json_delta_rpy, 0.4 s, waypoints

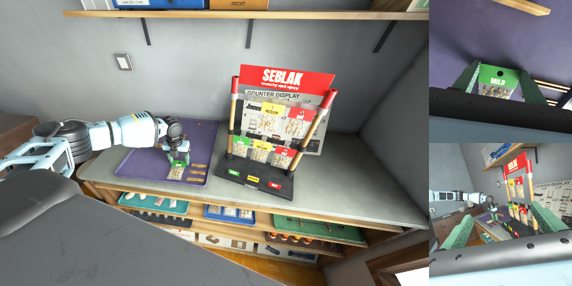R 362 -366 293, 40 90 18, 91 -40 -1, 101. L 513 365 18, 0 0 -100, 25 -97 0, 69. Base. Head 21 42. Camera 110 30 586, 69 26 -67, 35 -94 0

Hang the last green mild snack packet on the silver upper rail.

{"left": {"position": {"x": 0.3, "y": -1.2, "z": 24.6}, "rotation": {"roll": 0.1, "pitch": -0.3, "yaw": 0.0}, "grip": 0.54}}
